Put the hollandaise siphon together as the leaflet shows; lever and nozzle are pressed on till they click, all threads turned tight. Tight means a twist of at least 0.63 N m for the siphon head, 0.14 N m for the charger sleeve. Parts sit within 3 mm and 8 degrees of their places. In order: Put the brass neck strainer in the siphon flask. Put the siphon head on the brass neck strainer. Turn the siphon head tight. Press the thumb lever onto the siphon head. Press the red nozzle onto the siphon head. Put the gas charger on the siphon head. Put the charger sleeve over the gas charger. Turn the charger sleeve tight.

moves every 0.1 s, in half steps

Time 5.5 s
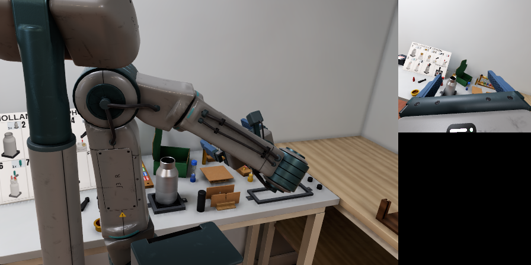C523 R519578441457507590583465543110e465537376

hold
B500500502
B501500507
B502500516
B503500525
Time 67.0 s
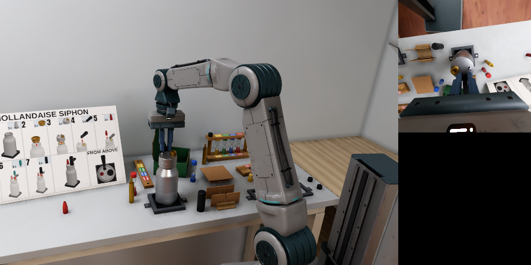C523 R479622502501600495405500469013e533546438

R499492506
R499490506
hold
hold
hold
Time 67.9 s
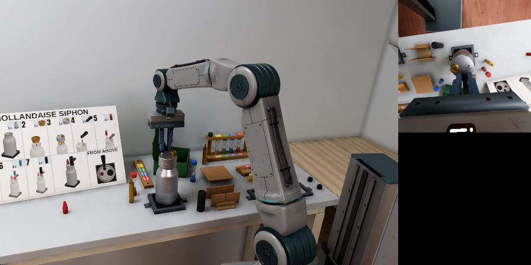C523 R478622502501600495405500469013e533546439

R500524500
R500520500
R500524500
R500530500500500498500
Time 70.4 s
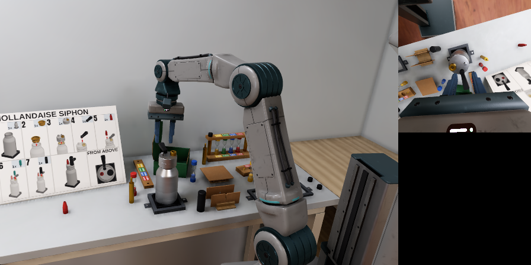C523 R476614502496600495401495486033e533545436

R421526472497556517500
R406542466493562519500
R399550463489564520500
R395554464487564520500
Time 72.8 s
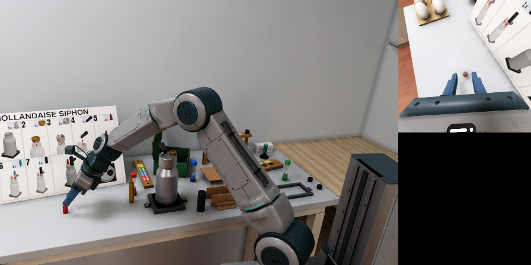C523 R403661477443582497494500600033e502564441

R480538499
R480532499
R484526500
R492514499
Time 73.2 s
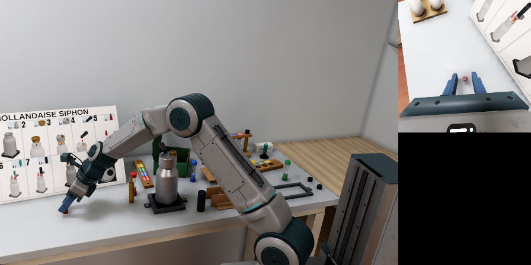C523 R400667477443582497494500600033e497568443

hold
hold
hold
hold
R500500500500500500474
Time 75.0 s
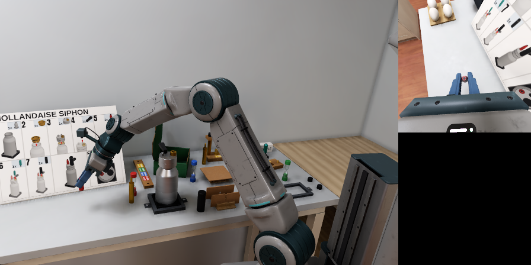C523 R412646480444582492485500599014e513556441

R597438523500484498500
R597438525500484498500
R599440525500484498500
R601440525500486500500
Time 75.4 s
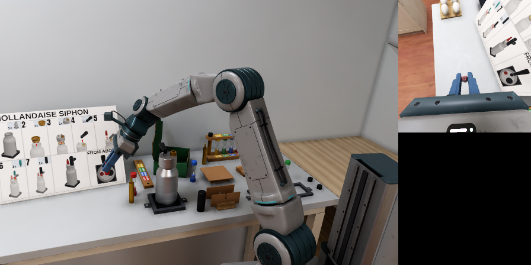C523 R435632485446583485473500596014e526549439

R601442525498486500500
R599442527498486500500
R599446527500484498500
R601448527500484500500
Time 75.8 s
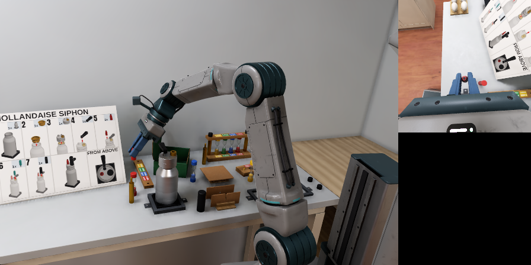C523 R455621491447583480464500593014e536544435

R597456523500484500500
R589468523498484500500
R566484518498486500500
R542504512498490500500
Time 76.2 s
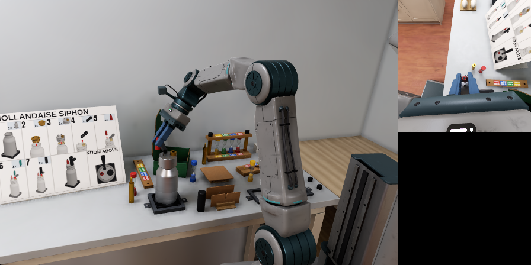C523 R472614495449582474454500589014e542543435

R521512505500494500500
hold
hold
hold
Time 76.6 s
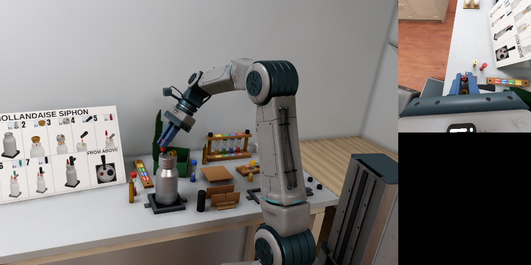C523 R475615496450582472451500587014e542543436

R498508502
R498514502
R498520500
R500518500e505502507
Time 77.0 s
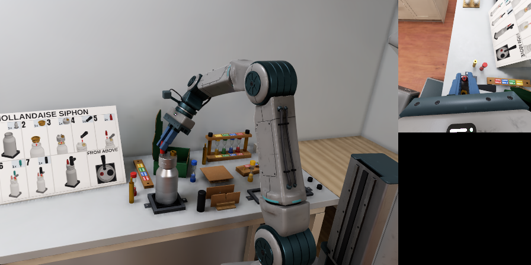C523 R475618496450582472451500587014e542543436

R500518500
R500520500
R500522500
R500526500
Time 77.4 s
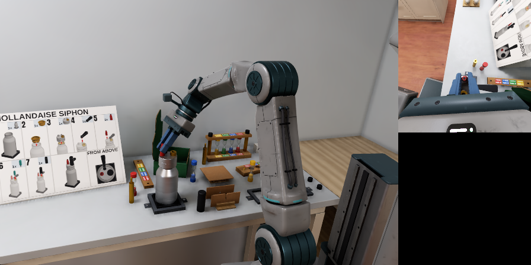C523 R475620496449582473451499587014e542544437

R500528500
R500528500
R500530502
hold
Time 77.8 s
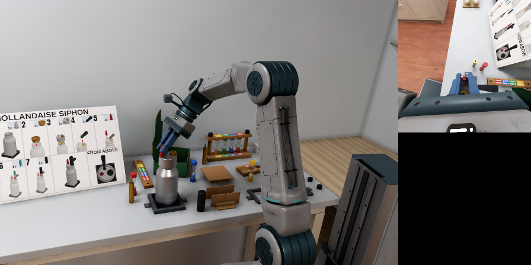C523 R475620496448581472451499587015e542544438

hold
R500520500
R500512500
R500502500
R500496500
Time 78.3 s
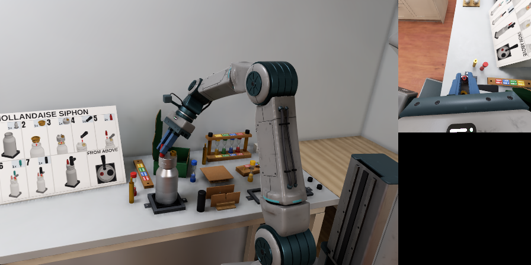C523 R475621496449582472451499587015e542544437

R500494500
hold
hold
R500500500
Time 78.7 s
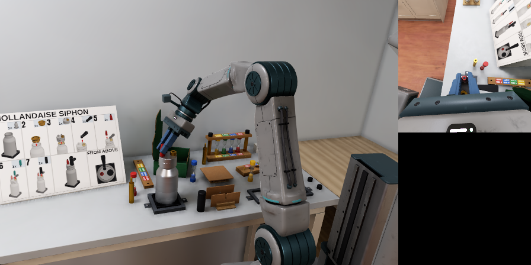C523 R475620496450582472451500587015e542544437

hold
hold
hold
R500500500
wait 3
R500500500500500500510
hold
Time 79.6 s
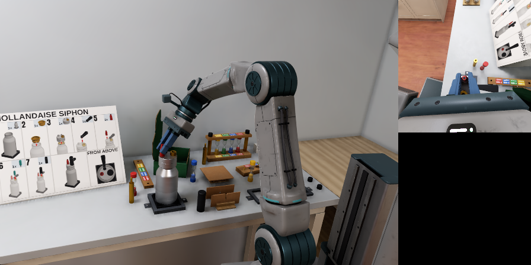C523 R475620496450582472451500587025e542544437

hold
hold
R500496500
R500480500
R500460500502498500500
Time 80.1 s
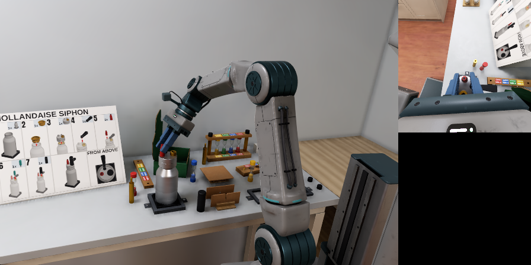C523 R475619496450582472452500587025e542544437

R502444500506494501500
R502436502512486502510
R507448507520478501500
R517466516527470502500
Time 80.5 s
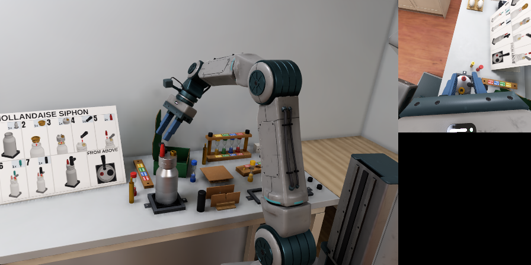C523 R476607497452585476442490581035e543542434

R536486535537458502500
R557502556545446501500
R576516573552436498500
R583524580554430496500
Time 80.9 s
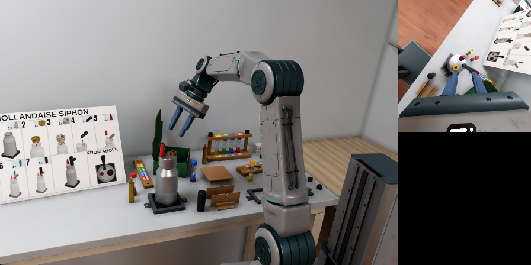C523 R486607507458590485420472553035e545542435

R588526581552428494500
R588528581549426490500
R588532581547426489500
R588530581546428485500
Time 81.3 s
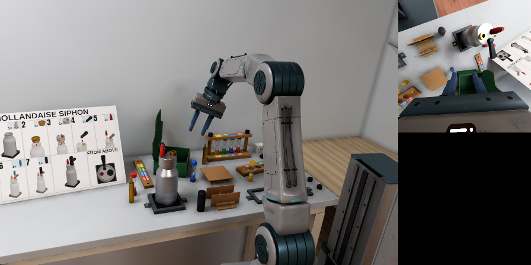C523 R503613523468595498405468495035e547544440

R588532581544428483500e521512533
R586530582541428479500
R588532581537428476500
R586530582536428474500
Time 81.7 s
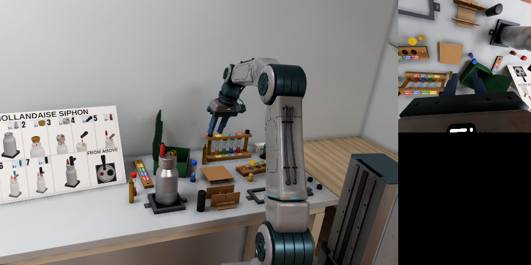C523 R521619540478597512418489443035e551547447

R588532581534426470500
R588530581532426469500
R585530580529428467500
R585530580527428463500
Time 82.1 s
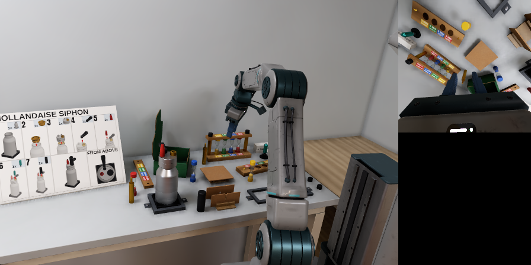C523 R541626558490596527464521409035e556551455

R587530579524428460500
R588530581524428458500
R588530581521430456500
R587530579519430454500
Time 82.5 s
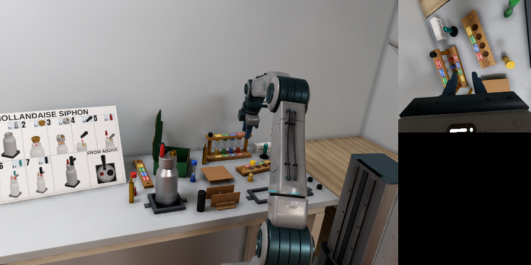C523 R559632575502592539519538410035e561558464

R585532580515430451500
R585534580514430447500
R583538578511432444500e533552545
R580540574509434442500
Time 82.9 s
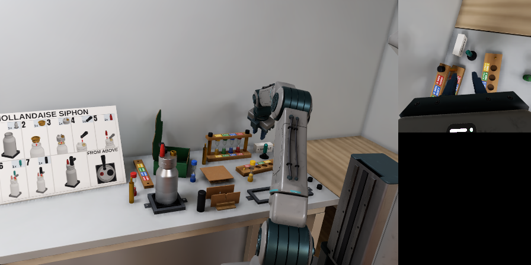C523 R576640591513586550571527435035e568568474

R569542564507440444500
R555540552504450451500
R531534532502464463500
R517524518502476475500
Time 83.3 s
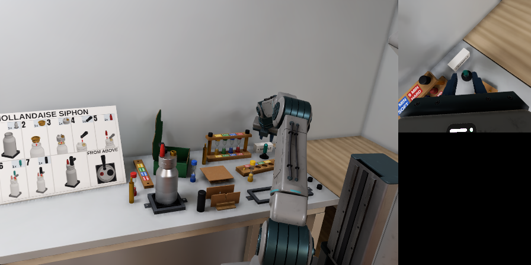C523 R585647600521579557592505460035e571577481

R505514505502488488500
hold
hold
hold
R501512504
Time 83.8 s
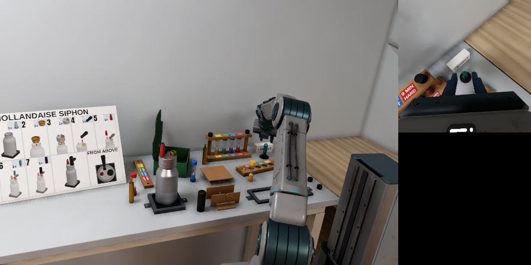C523 R586649600522578559594500465035e571577481

R504524512
R507536517
R507536517
R504534515
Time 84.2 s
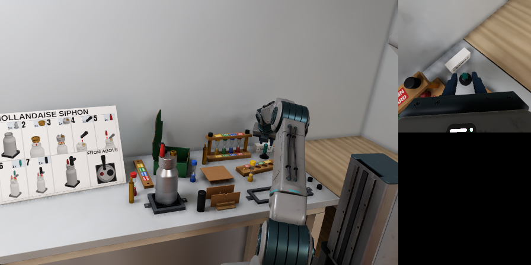C523 R587654603522578559594500465035e571582484

R504526514
hold
hold
hold
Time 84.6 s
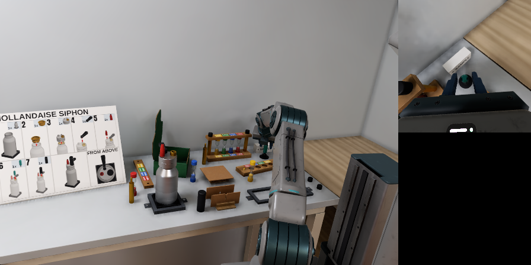C523 R588658605522578559594500465035e572585486

hold
hold
R500500500500500500480
hold
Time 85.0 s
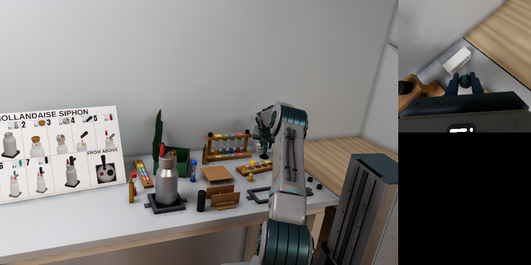C523 R588658605522578559594500465017e572585486

hold
hold
R500492500
R500478500500500500497
R500456500
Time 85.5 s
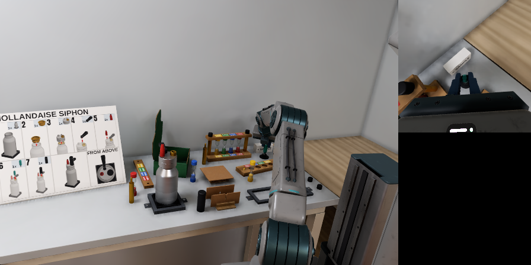C523 R588656605522578559594500465017e572585486

R500438498
R497432496500498500500
R493442493500496500500
R479454481498494500500
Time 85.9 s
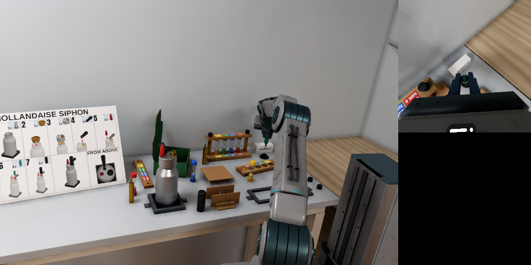C523 R587646604522578559594500466017e572580483

R462460461498492500500
R442460442498490500500
R430460428500488500500
R423462423500488500500
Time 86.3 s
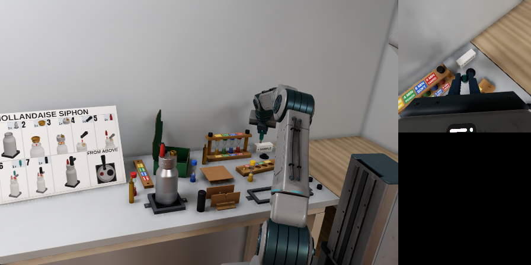C523 R577636594517578560596500472017e569567474

R421464419498488500500
R419466422498488500500
R421468421498490500500
R421468419498490500500
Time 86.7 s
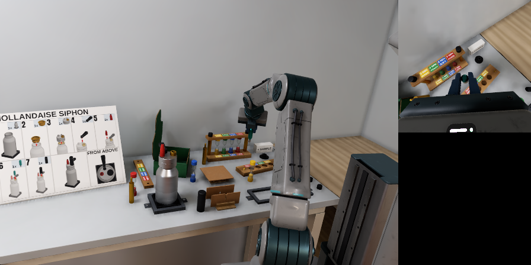C523 R561629578513578561598500480017e564554459

R421468419498488500500
R421470419498488500500
R421470419498490500500
R419470420500490500500
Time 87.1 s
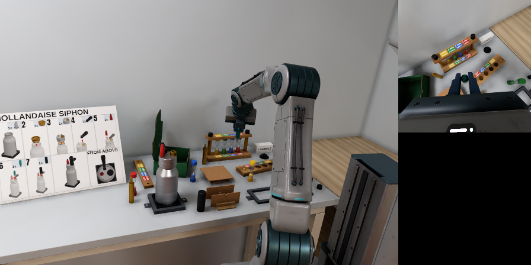C523 R547624564508579561599500487017e558546445

R419470420500488500500
R421470419498488500500
R421468419498490500500
R421468419500490500500
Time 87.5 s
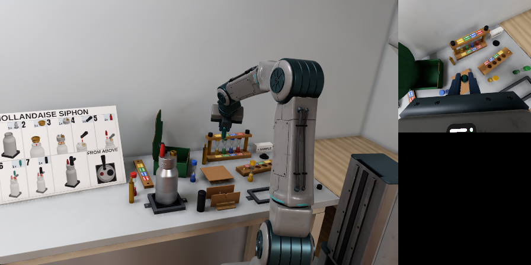C523 R529617545503579561600500495017e555540431

R421470419500488500500
R421470419500488500500
R421472421500488500500
R419472420500488500500
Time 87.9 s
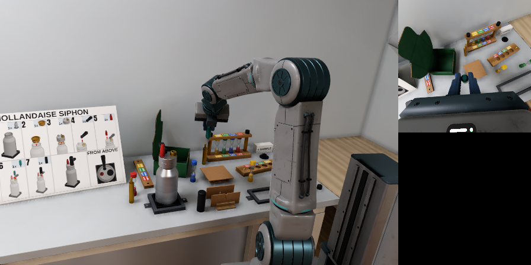C523 R513610529498578562600500504017e553538418

R421474419500488500500
R419476420500488500500
R419480420500488502500
R423486425500488502500
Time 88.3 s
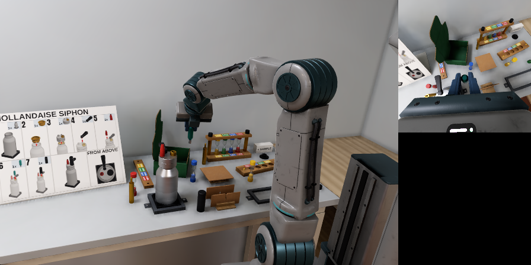C523 R498606514493578562599500511017e552537408

R435494433500490500500
R450506451500492500500
R469516470500494500500
R486516486500496500500
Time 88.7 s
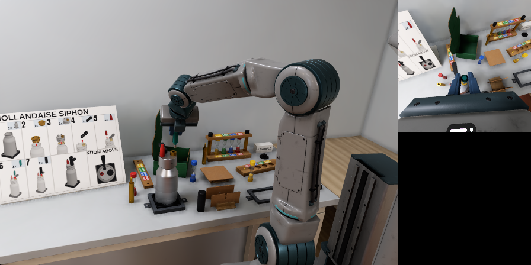C523 R486606502489578562598500518017e552537405

hold
R498502498500498500500
R500500500
hold
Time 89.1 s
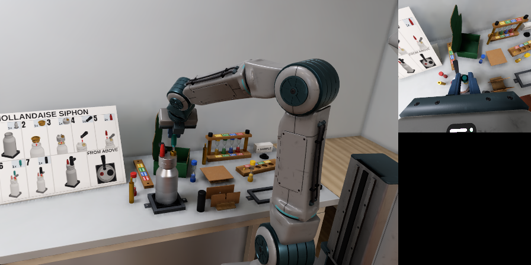C523 R485607501488578562598500519017e552537405

hold
R498506502
R499514504
R498518502
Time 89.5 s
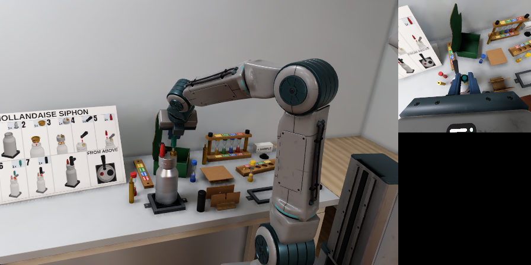C523 R485609501488578562598500519017e552537406

R500516500
R500514500
R500514500
R500510500
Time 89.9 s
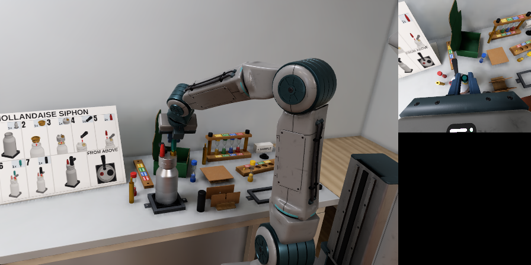C523 R485612501488578562598500519017e552537407

hold
hold
hold
R500502500500500500513
hold
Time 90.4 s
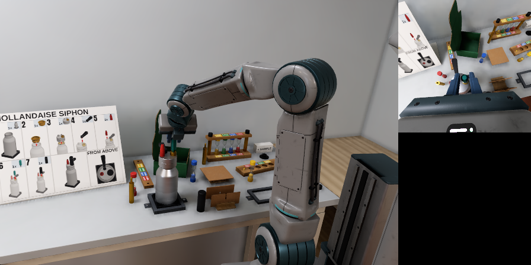C523 R485612501488578562598500519030e551537407

hold
hold
R500492500
R500476500
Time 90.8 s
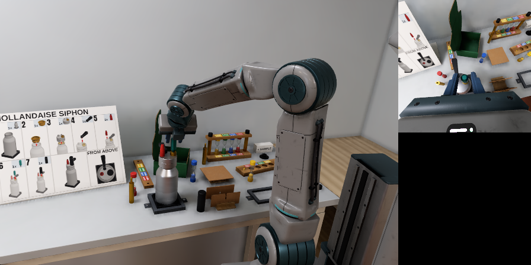C523 R485612501488578562598500519030e552537407

R500460500498504502500
R500448498493508505500
R510454496487516510515
R525472492482522513500e500500484
